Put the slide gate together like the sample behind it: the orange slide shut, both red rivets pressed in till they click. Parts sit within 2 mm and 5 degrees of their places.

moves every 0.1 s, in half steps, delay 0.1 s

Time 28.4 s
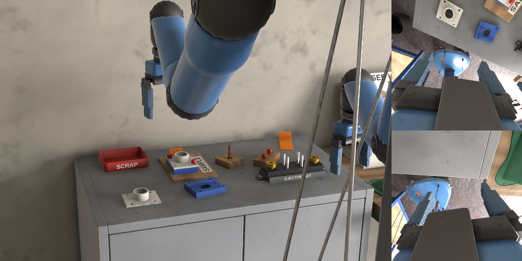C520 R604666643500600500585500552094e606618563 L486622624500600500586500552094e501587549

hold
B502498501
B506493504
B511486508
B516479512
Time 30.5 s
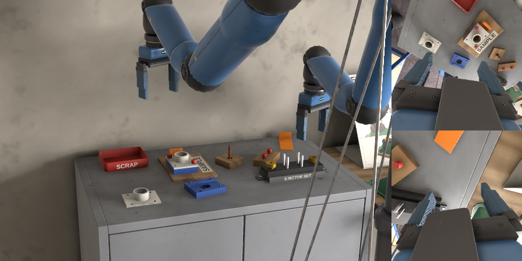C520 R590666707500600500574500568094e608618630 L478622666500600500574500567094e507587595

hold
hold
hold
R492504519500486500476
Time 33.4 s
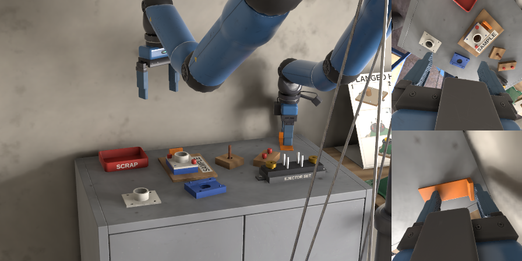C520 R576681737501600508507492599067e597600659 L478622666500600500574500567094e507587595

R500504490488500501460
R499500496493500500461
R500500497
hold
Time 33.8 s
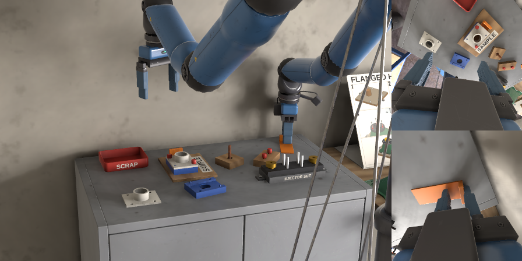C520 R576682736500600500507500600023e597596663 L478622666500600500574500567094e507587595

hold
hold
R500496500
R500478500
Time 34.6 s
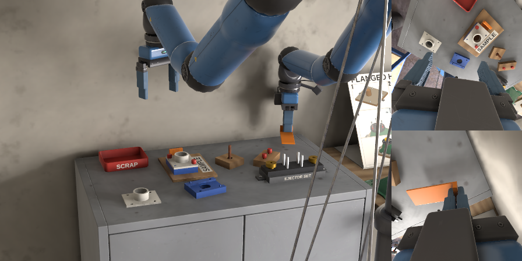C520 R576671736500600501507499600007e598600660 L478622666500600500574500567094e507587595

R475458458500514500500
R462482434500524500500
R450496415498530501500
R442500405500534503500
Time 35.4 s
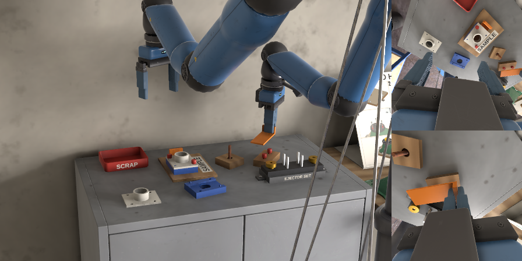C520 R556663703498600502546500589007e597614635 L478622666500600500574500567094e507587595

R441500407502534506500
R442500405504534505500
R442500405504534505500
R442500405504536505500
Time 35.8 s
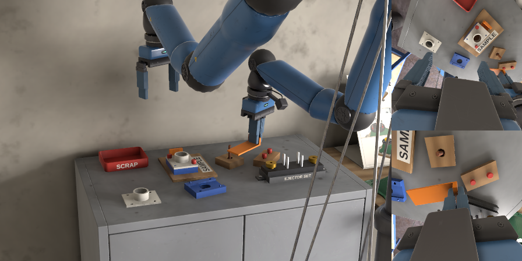C520 R542663679495600506570499571007e599620618 L478622666500600500574500567094e507587595

R444500407504534505500
R447500415504532505500
R453506423502530503500
R467526444502520503500
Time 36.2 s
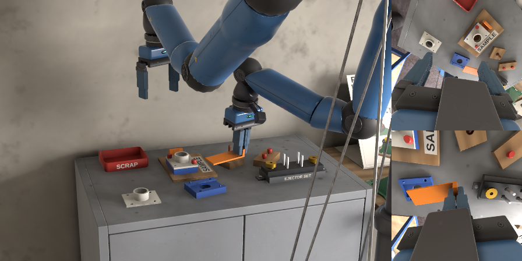C520 R532663662494599510585499553007e600621612 L478622666500600500574500567094e507587595

R481546469502512503500
R490550487
R498540497
R501522502
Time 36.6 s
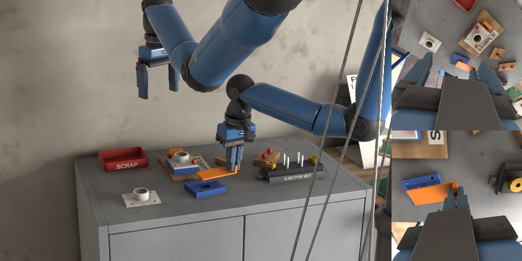C520 R528672655494599512589500546007e600621609 L478622666500600500574500567094e507587595

R501506502
hold
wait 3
R500500497
hold
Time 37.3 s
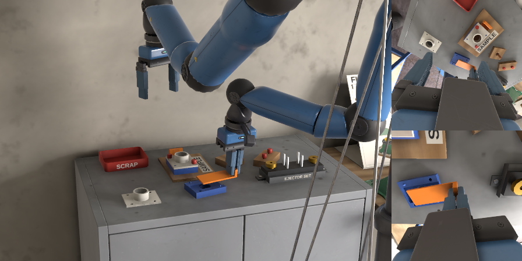C520 R528674656494599512589500546007e601621609 L478622666500600500574500567094e507587595

R500498500
R500498500
hold
R499500498 L498500501
R492504496501500502500 L490500510
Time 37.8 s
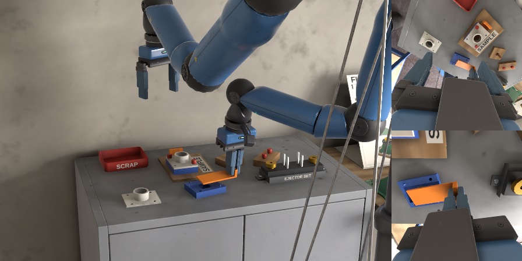C520 R528674655494599512589500546007e601621609 L478622666500600500574500567094e507587595

R484508495 L480498520
R484510495 L478498524
R486510495500502500500 L480500523
R491510495 L488500514
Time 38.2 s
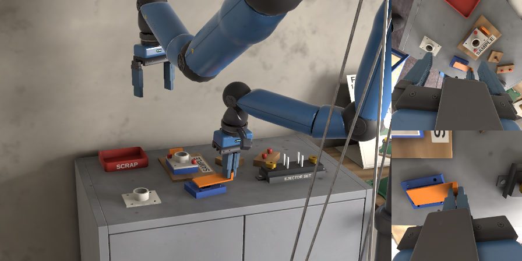C520 R525676654493599513589500546007e599621609 L474622670500600500574500567094e505582598

R495508496
R499504496
R501500494
R499500496494500495500
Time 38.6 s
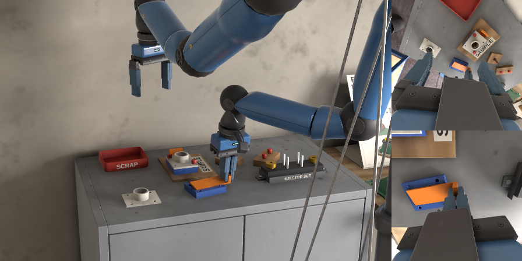C520 R523678653493599513589500546007e599621609 L473622671500600500574500567094e504580600

R497502500485500491500
R496502501484500492500
R494504499485500494500
R496504498492500496500
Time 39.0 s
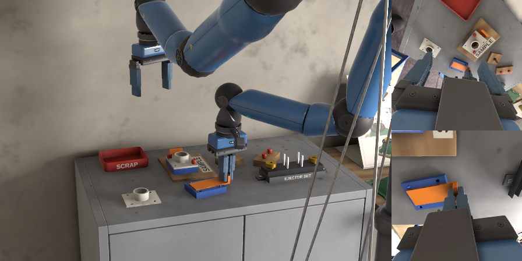C520 R523678653498600503589500546007e594620612 L473622671500600500574500567094e504580599

hold
R502506499
R502506499
hold
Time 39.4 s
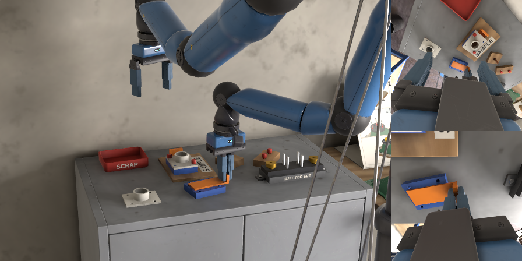C520 R522678653499600502589500546007e593619613 L473622671500600500574500567094e504580599

hold
R502500499
R502494499
R500488500
R501486502
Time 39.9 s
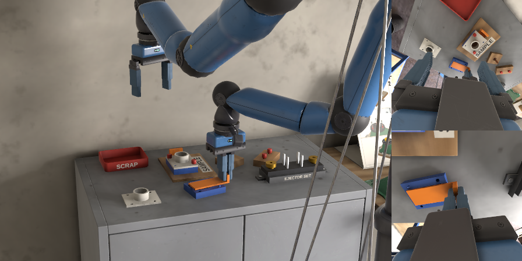C520 R522677653500600501589500546007e593619613 L473622671500600500574500567094e504580599

R511488504507500502500
R519490508513500507500
R523492510516500508500
R521492511516500508500
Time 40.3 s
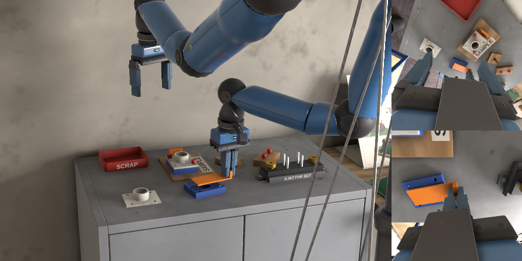C520 R525675654496600507589500546007e596620612 L473622671500600500574500567094e504580599

R513494507
hold
hold
hold
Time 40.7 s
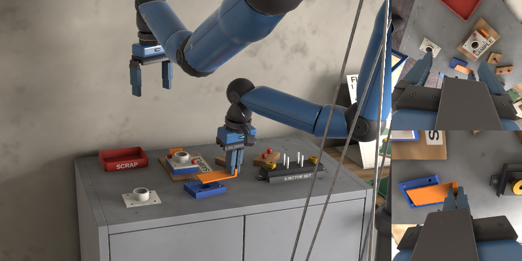C520 R528674656494599513589500546007e601621609 L473622671500600500574500567094e504580599

hold
hold
R491504495501498502500
R481512489503498500500
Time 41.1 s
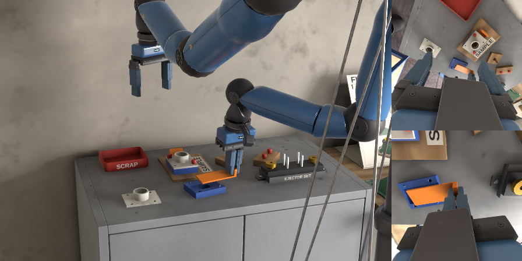C520 R527674655493599513589500546007e600621609 L473622671500600500574500567094e504580599

R481512489
R485510491
R491510495
R495510496
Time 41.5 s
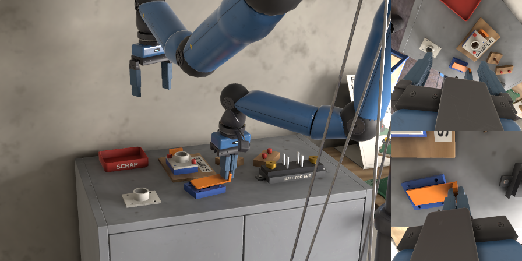C520 R523677654494599514588499547007e599621609 L473622671500600500574500567094e504580599

R499506496
R501500494498500501500
R499500496492500496500
R497502500485500491500
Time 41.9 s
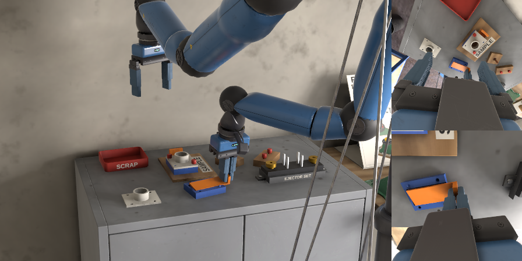C520 R523678653495599511588500547007e597621610 L473622671500600500574500567094e504580599

R496502501484500492500
R494502499485500494500
R494502499492500496500
R500502500
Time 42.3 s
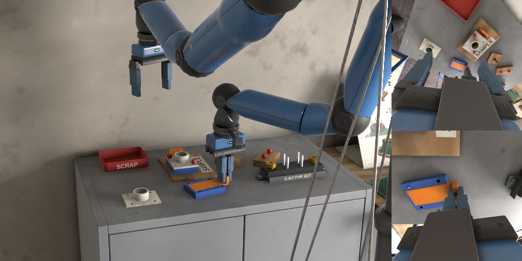C520 R522679653500600501588500547007e592619613 L473622671500600500574500567094e504580599

hold
R502500499
hold
hold
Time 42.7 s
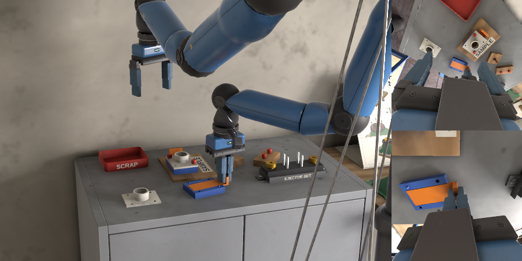C520 R522679653500600502588500547007e592619613 L473622671500600500574500567094e504580599

R500500500500500500523 L497514490500500500466
L495532476
L494552462
L492566450
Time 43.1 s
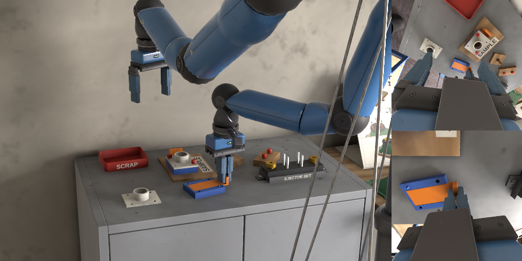C520 R522679653499600501588500547016e592619613 L472629667500600500574500567087e505586595

L490576442500502500500
R500496500 L491582439
R500482500 L492586438
R501466502 L491586439
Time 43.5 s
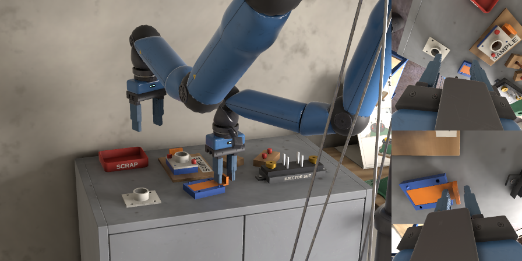C520 R522677653500600502588500547030e592619613 L470647653500600500574500567060e507599583

R513450510500508500500 L491584439
R524440522500520500500 L491582439
R541442537499536498500 L492576443500502500500
R556454550499546498500 L493568448
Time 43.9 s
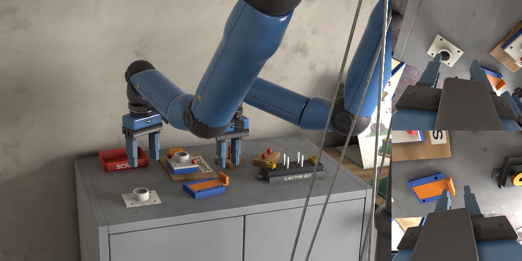C520 R526667656499600502593500537030e593619614 L468664641500600500575500567060e509606574

R561478554500548500500 L495552461
R559500550500548500500 L496536475
R546508540500538500500 L499518488
R529506528500526500500
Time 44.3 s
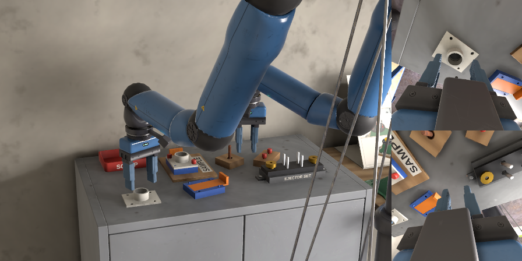C520 R540663668500600501600500498030e598620616 L467674634500600500575500566060e510611567

R514504515
R502500503500502500500
hold
hold
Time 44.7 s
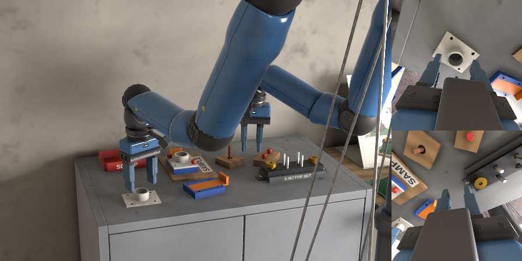C520 R541664670500600501600500493030e599620616 L467674634500600500575500566060e510611567

R502500499
hold
L500506497
L499520496
L499530496
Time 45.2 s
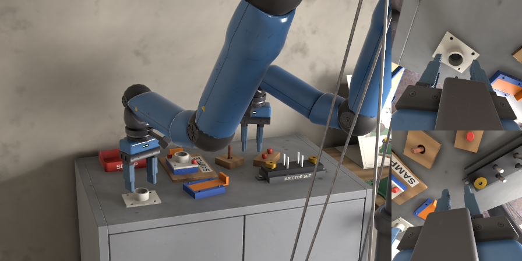C520 R541664670500600501600500493030e599620616 L467675634500600500575500566060e510611566

L500532497
L502524499
hold
hold
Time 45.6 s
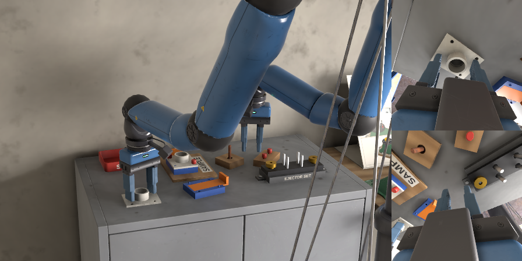C520 R541664670500600501600500493030e599620616 L467681633500600500575500566060e510611567

hold
L500500500
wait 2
L500498500500500500460
L500498500500500500460
L500500500500500500460
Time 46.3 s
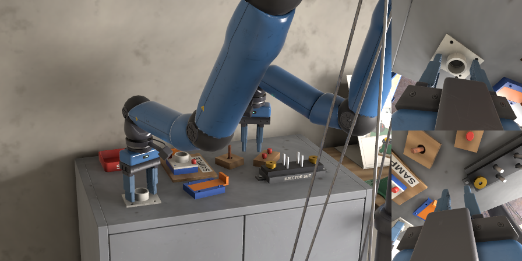C520 R541664670500600501600500493030e599620616 L467681633500600500575500566060e510610567

hold
L500500500500500500460
L500498500500500500461
hold
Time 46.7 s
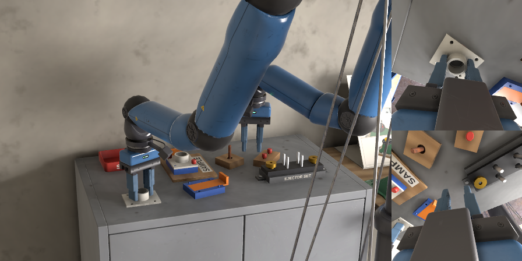C520 R541664670500600501600500493030e599620616 L467682633500600500575500566039e510610567

hold
L503492500
L506476501
L522460506500496500500
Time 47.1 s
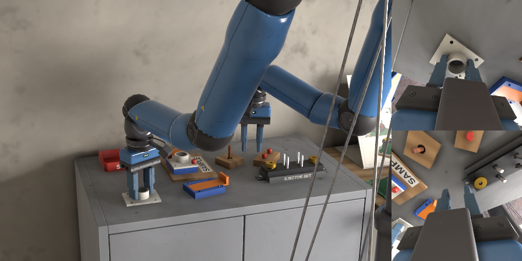C520 R541664670500600501600500493030e599620616 L468679633500600500575500566039e511611566

L548450513500492500500
L574454524500490500500
L593464529500486500500
L602480530500484500500
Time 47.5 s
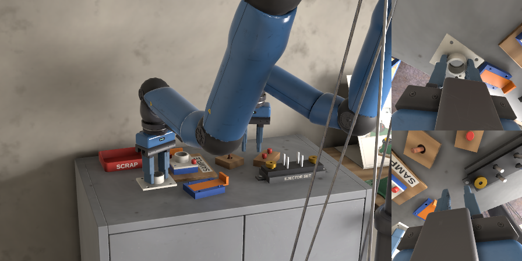C520 R541664670500600501600500493030e599620616 L483669638500600500569500572039e517613566

L600500532500484500500
L584510527499486498500
L559510518499490498500
L534506512
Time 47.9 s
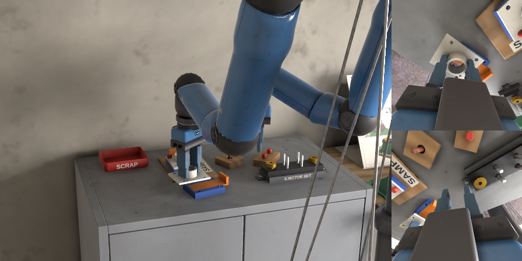C520 R541664670500600501600500493030e599620616 L501670644499600499561501579039e524613567

L514502505502498499500
hold
hold
hold
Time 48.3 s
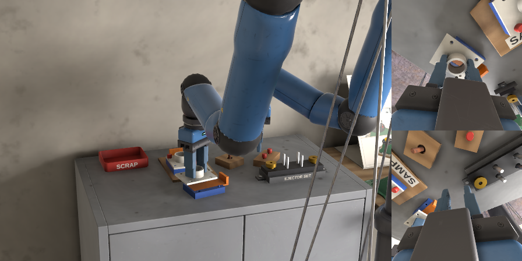C520 R541664670500600501600500493030e599620616 L503671644500600500561500580039e524613567

hold
L518506507
L533514510
L527522509
L514528505
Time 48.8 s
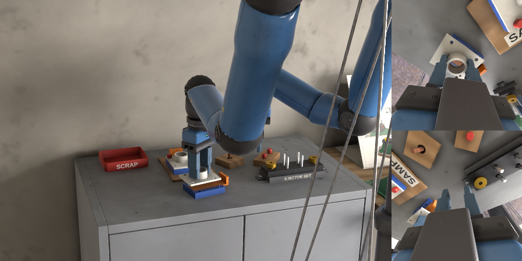C520 R541664670500600501600500493030e599620616 L507673646500600500561500579039e526613568

L504524502
L500516500
L500508500
hold
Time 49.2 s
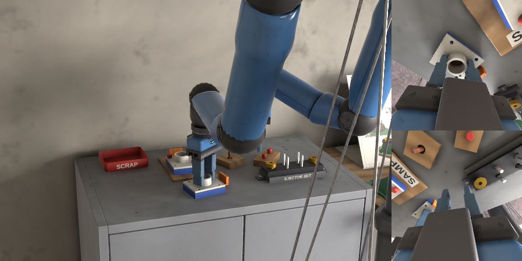C520 R541664670500600501600500493030e599620616 L508677646500600500561500580039e526613569

hold
hold
R508498517500500500494 L499504498500500500510
R516496538
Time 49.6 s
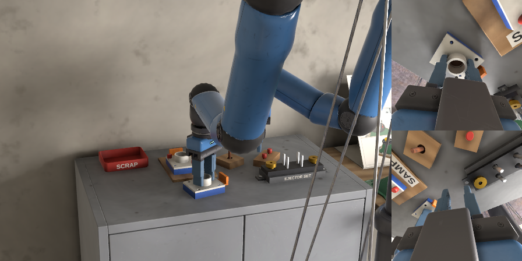C520 R542664671500600501600500493030e599620617 L508677646500600500561500580039e526613569

R528496559
R537502575
R537518575 L500500500
R532532564 L500496500
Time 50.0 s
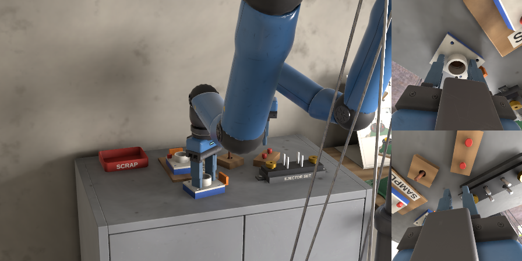C520 R549665686499600500600501493024e598618623 L508678646500600500561500580049e526613569

R522536541 L502480499
R513532523 L496462495
R505518509 L477452483500504500500
L452452467500506500500
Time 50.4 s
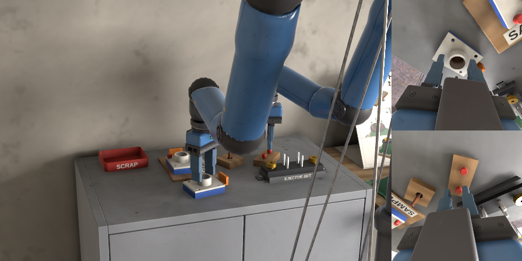C520 R553672693500600500600500493024e597617626 L507672646500600500561500579049e526613568

L427468450500508500500
L409486441500512500500
L406496436498512501500
L406500436498512501500
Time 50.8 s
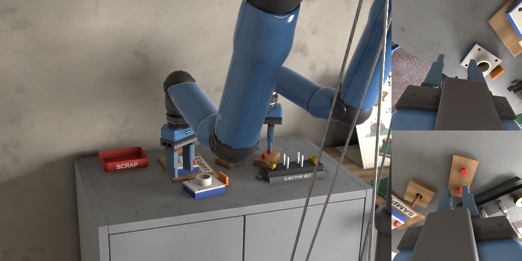C520 R552672693500600501600500493024e597617626 L487666632500600500568500574049e521616560

L411506440500512500500
L417508445500510500500
L437510458498508501500
L459510473
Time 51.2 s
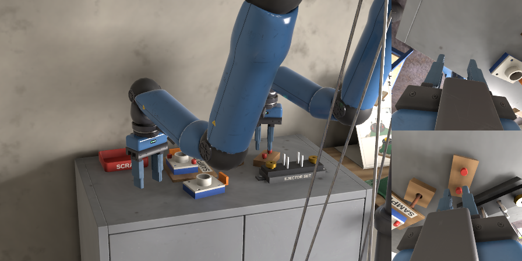C520 R552672693500600501600500493024e597617626 L470668620500600500573500568049e516616556

L480506487
hold
hold
hold
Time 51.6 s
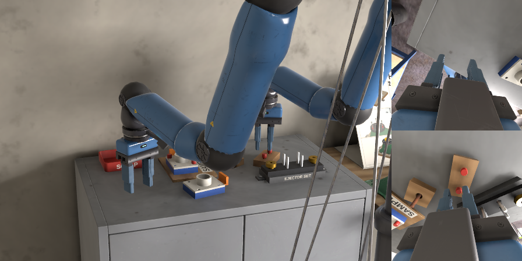C520 R552672693500600501600500493024e597617626 L467669619500600500573500568049e515616555

hold
L500500500500502500500
L499500498
hold
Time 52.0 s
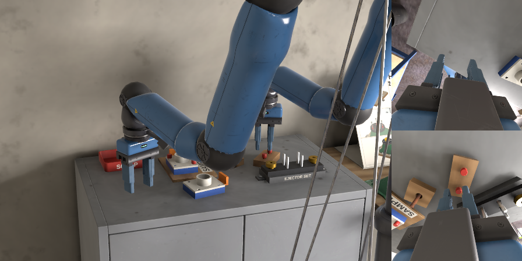C520 R552672693500600501600500493024e597617626 L467669619500600500574500567049e515616555

hold
hold
R502510493499502498500
R504520489
R504524492
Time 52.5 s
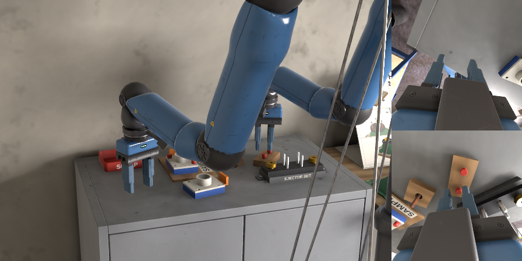C520 R553673692500600500600500492024e598618626 L467669619500600500574500567049e515616555

R502522496
R500514497
hold
hold
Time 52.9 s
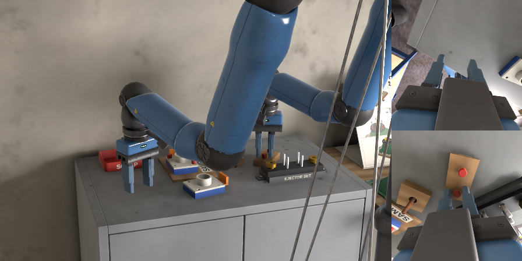C520 R553677691500600500600500492024e598618625 L467669619500600500574500567049e515616555

hold
R500498500498500501476
hold
hold
hold
